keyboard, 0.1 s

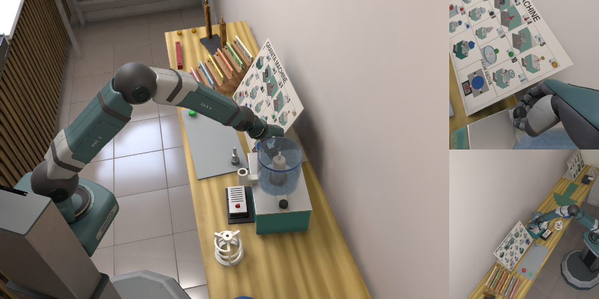R 108 1003 902, 9 99 -12, 81 0 58, 18, tips 14 31 124, 25 64 125, 7 63 124. Base. Camera 1954, -4 74 67, 100 6 0

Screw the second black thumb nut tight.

> x15
